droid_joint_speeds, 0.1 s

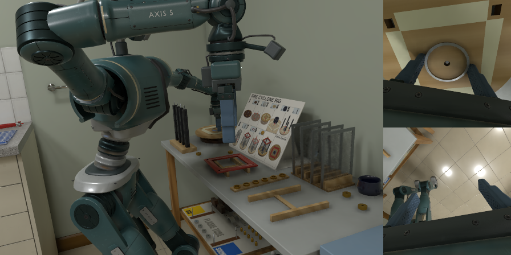R joints -11 117 19 100 117 -92 18, 386 -429 1110, 0 0 -100, 0 -100 0, 110. L joints 63 82 -99 32 -59 68 -46, 249 779 818, 1 0 -100, 18 -98 0, 80. Torso joints 382. Base. Camera 420 -1011 1251, -17 96 -23, 98 16 -8

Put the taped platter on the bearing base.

[0.00, 0.00, 0.00, 0.00, 0.00, 0.00, 0.00, 0.00, 0.00, 0.00, 0.00, 0.00, 0.00, 0.00, 0.00, 0.37, 0.000, 0.000, 0.000, 0.00]
